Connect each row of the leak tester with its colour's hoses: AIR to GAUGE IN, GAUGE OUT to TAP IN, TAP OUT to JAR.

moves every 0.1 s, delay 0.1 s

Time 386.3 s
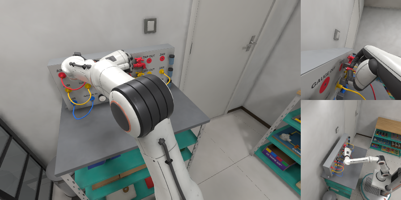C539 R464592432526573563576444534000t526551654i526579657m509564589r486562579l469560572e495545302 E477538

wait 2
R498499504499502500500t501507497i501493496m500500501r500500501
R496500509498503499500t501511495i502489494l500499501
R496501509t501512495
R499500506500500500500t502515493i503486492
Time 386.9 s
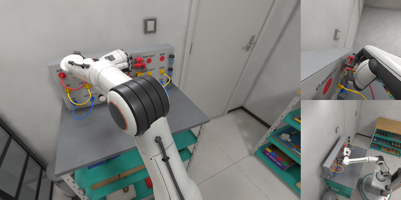C539 R463592435528574561576444533000t526551654i526579657m509564590r486561580l469559572e491548306 E477538

R500498503t502514494m500500499r500500499l501501499
R500499503t501512495i502489494
R500499503501501500500
R500499502t502513494i502487493
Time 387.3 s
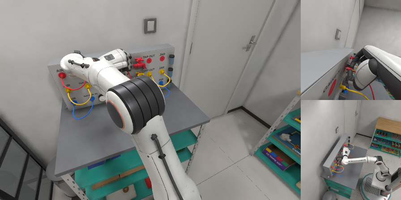C539 R462592437528574561577444532000t525551654i526579657m509564589r486561579l469560572e490549307 E477538

R499500501501502501500t503516493i503485492
R498501501502503501500t504518491i504483490
R498501502502502501500t503521489i504480488
R499500502501502500500t504523488i505478486
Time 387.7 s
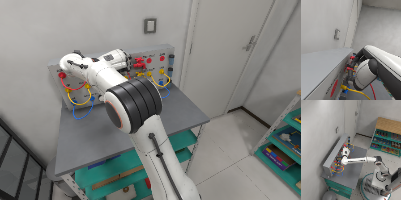C539 R461592437529573561578445528000t525552654i526579656m509564589r486561579l469560572e489550309 E477538

R500499502t504525486i505476484
R500499502500500500500
hold
hold
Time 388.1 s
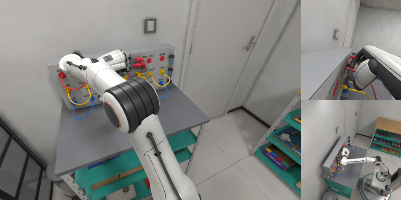C539 R461592437530573562579445527000t525552654i526579656m509564589r486561579l469560572e489551309 E477538

hold
hold
R499498503499498499500
R499497505498496499500
R498497506499498499500
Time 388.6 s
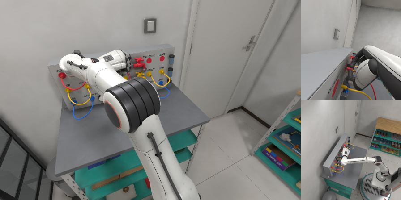C539 R461592438529574561578445530000t525552654i526579657m509564589r486561579l469560572e489550309 E477538

R497498507501501500500
R496500508502502500500
R496501509501502500500
R497500508499498499500t506525486i505475484
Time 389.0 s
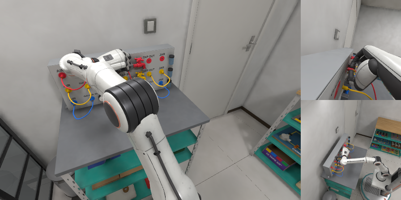C539 R461592439530573561579445527000t521552654i526579657m509564589r486561579l469560572e487552311 E477538

R498498508497494498500
hold
hold
hold
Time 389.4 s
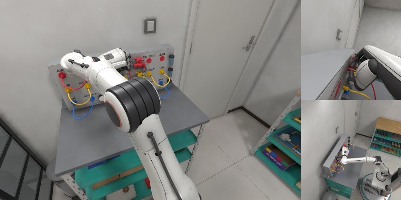C539 R460592440528574561577445532000t520553654i526579657m509564589r486561579l469560572e489551310 E477538

R500499501t506520489i504479487
R502500498t502508497i501492496
Rt499500500i499500500
R501500499t499499500i499501500
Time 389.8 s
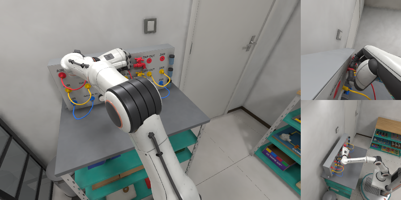C539 R461592439528574561576444532000t521552654i526579657m509564589r486561579l469560572e490550309 E477538

Rt500498500i500502500
Rt500498499i500502499
Rt500497500i500503500
Rt500497500
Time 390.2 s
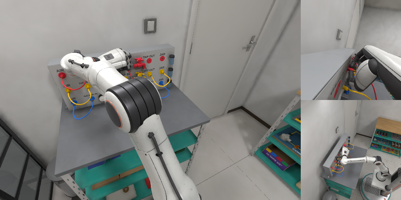C539 R461592439528574561576444532003t520549654i526582657m509564589r486561579l469560572e489550309 E477538

Rt500499500
R501498498t501501500i499502500m500498506r500497504l501498505
R500494494t503501501m500497510r500496505l500498504
R498488489i500501500m500497511r500497509l501497508
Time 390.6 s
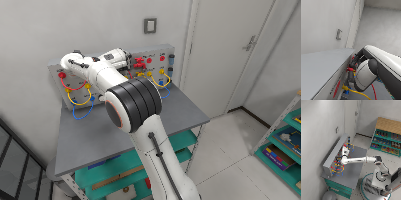C539 R461591438528574561576444532003t522548654i525585657m509562595r486558583l469558575e490550308 E477538

R497478481m499500509r500499507l500499505
R497470475499499500500t501497500i500502500m499500503r500499505l500500504
R497465473496495498500t501495500i499504500m500501503r500500503l500500502
R500467476492491495500m500501503r500500503l501500502
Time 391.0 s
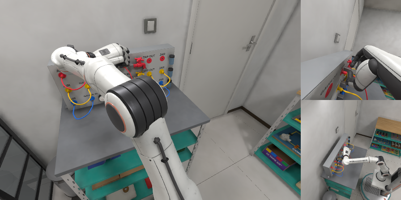C539 R459580429527575560574444536007t524546655i525587657m509561602r486557590l469557581e494545301 E477538

R503477482488484491500r500500503l501500502
R506489488484478488500l501500502
R509496492483474487500i500500499l500499502
R509500492484473487500l500499501
